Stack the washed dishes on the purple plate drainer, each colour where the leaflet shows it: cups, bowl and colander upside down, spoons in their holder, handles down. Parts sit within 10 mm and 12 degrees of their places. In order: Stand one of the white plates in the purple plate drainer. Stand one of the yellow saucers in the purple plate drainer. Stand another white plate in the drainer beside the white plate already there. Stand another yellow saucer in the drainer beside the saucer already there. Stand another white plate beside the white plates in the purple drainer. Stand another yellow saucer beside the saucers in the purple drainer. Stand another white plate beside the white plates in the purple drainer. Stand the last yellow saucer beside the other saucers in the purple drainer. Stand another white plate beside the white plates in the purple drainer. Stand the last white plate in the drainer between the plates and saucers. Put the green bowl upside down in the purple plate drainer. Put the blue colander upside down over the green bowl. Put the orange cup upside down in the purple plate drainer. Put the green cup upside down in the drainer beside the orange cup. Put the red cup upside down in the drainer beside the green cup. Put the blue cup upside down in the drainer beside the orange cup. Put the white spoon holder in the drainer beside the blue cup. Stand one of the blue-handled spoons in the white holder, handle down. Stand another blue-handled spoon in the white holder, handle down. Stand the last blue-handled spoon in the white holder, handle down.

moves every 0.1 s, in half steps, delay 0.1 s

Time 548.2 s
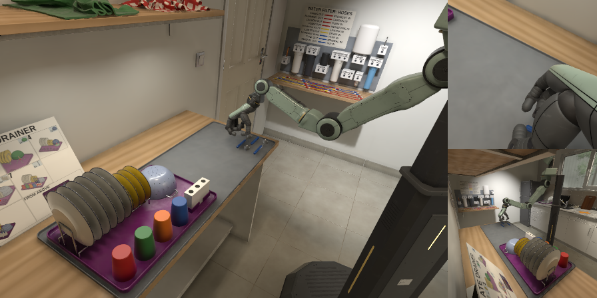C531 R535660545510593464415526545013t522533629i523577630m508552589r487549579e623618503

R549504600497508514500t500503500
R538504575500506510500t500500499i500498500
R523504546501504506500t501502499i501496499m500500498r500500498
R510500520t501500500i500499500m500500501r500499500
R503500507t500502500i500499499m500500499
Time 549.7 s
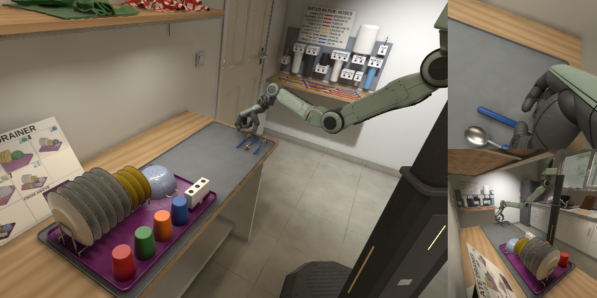C531 R545670567498592462415519549009t522537629i524576631m508552589r487549579e631616513

R497540493
R499532496
R499524496
R498518498
R500512500
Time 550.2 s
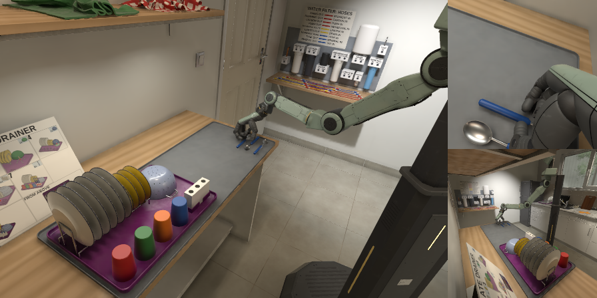C531 R545679566498592462415519549009t522537629i524576631m508552589r487549579e631617512

R500506502
R500504500
hold
hold
Rt500503500i500497500
Rt500505500i500495500
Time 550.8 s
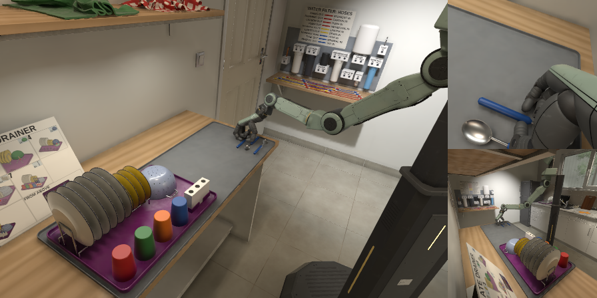C531 R544681566498592462415518549009t522537629i524576630m508552589r487549579e631617512

hold
Ri500495500
Rt500502500i500495500
Rt500502500
Rt500503500i500499500
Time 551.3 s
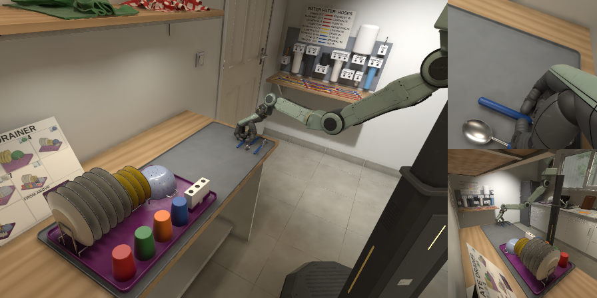C531 R544681566498592462415518549000t522542629i524569631m508552589r487549579e631617512

Rt500500499i500499499
Rt501502498i501497498m500500497r500500498
Rt501503497i501495497m500500496r500500496
R500498500
R500492500t501505498i501495498m500500496r500500496
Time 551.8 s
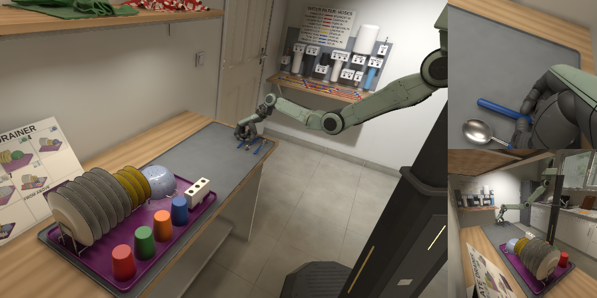C531 R544681566498592462415518549000t522542628i525568630m508552586r487549577e631617512

R500482500t500504499m500500496r500500497
R500470500t500502499i500497499m500500496r500500497
R500462500t500501499i500498499m500500496r500501497
R500460500m500501498
R497458493502498500500t500502499r500501499
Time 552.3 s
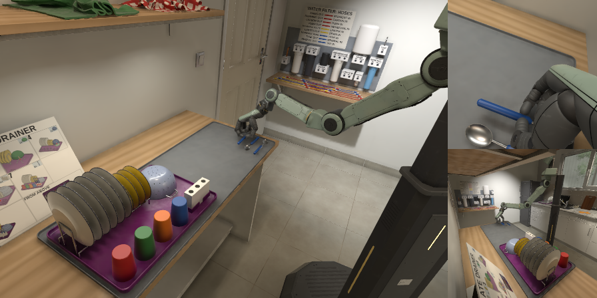C531 R545674566498592462415518550000t522542628i524568631m508553580r487549572e631618512

R489458482508494500500
R476462456516488499500t500503499i500497498
R461466429525482497500i501496498m500500499r500501499
R451468408533476497500t501504499m500500498r500501498
R446468395537472497500m500500497
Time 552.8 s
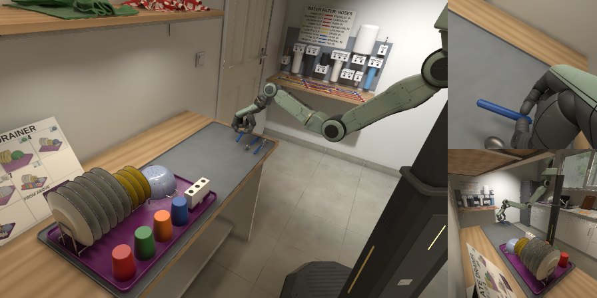C531 R538663555502597478410511543000t522542628i525568630m508553579r487550571e630621505

R445466391541474500500t501505499i501495498r500501498
R447464391540474502500t500505498m500501498r500501498
R449466390540476504500
R451466390540476506500
R453464390540476506500
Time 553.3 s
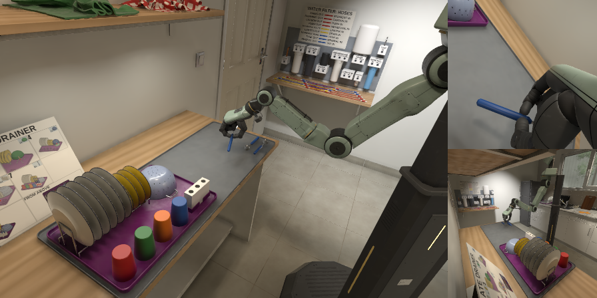C531 R523654526501598518402497521000t522543629i525568631m508554576r486552568e627628484

R453464390539478508500t500504498
R455466391539478510500t500502499i500497498m500499501r500500501
R459466392539476510500m500499502r500499502
R459466390541476510500m500499503r500499503
R459468390541476510500m500499503r500499503
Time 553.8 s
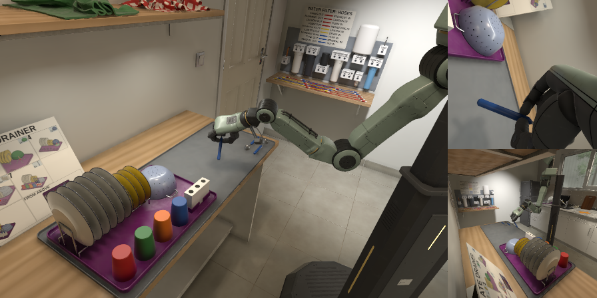C531 R509643497486584553401486495000t522542629i524568631m508553578r487551569e626631467

R461472390539476510500m500500503
R463474390539476510500
R463480389539476510500
R464488387539474508500t500503499
R467498389538474506500i501496498m500500499
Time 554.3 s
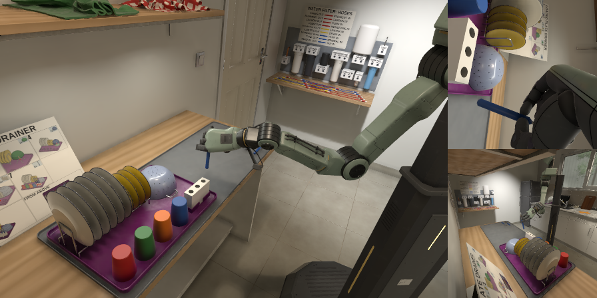C531 R497635467465556575407485467000t522542629i524568631m508553581r487550571e626630453

R472510396534476503500t500504499r500500499
R479514414527480499500i501495497m500500497r500500498
R487512442518484500500t501505498m500501497r500501497
R494508470510490500500m500501497
R498506491r500501498
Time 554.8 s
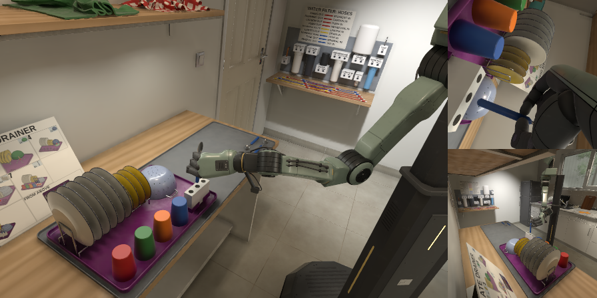C531 R490636444450535579415496448000t522542629i525568631m508554578r486551569e624628443

Rt500503499i501496498
Rt500502499i501497498m500499502r500499501
Rm500499503r500499503
Rm500499504r500499504
Rr500499503
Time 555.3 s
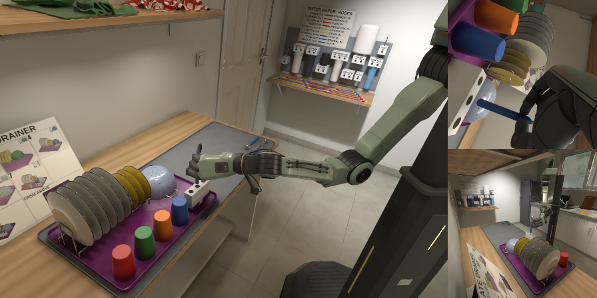C531 R490636443449535579415496447000t522542629i525568631m508553579r487551570e624628443

R502502500500498500500
R502506500500496500500
R502510502500494498500
R502512502500494498500
R502514502500496500500
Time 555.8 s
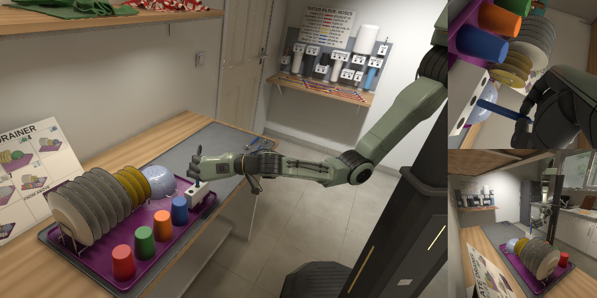C531 R490638443447535577417497445000t522542629i525568631m508553581r487550572e625629444

R502516502500496500500
R500516500
R500514500
R500510500
R500506500
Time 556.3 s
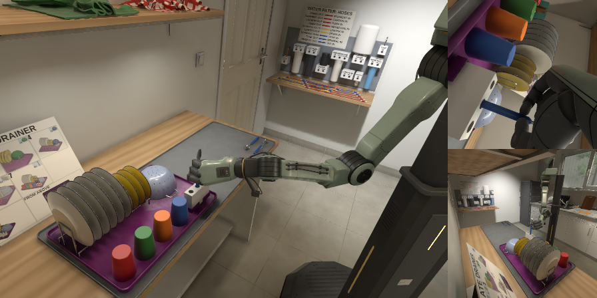C531 R490642444445535576418497443000t522542629i525568631m508553581r487550572e627630445

hold
hold
R502506500
R502516500
R500528500
R500536500
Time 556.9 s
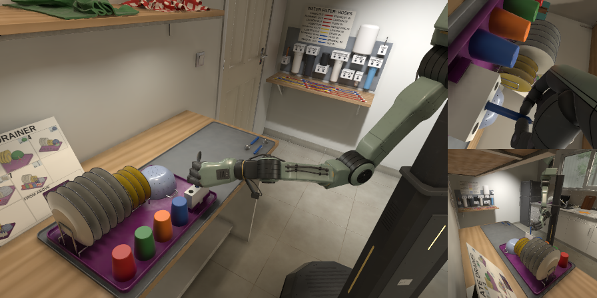C531 R490645444445535576418497443000t522542629i525568631m508553581r487550572e627630445

R502542500
R500540500502500500500
R500534500
R500524500
R502514500
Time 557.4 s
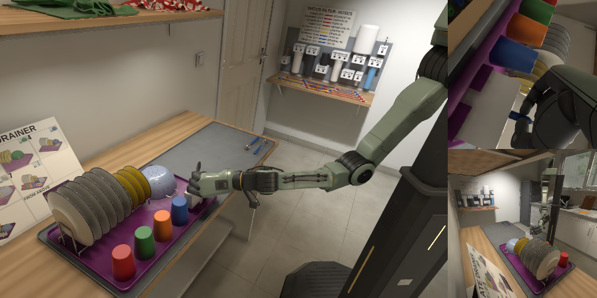C531 R490655444446534577418497443000t522542629i525568631m508553581r487550572e627630445

R502508500
hold
hold
hold
Rt500502500i500498499m500500501
Rt500501500i500499500
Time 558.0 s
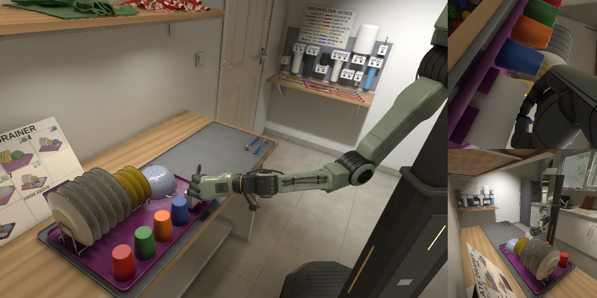C531 R490657444445534576418497443000t522542629i525568631m508553581r487550572e627630445

Rt500499500i500501500m500500499
Rm500500499
Rt500499500i500501500
Rt500498500i500501500
Rt500496500i499504500m500500501
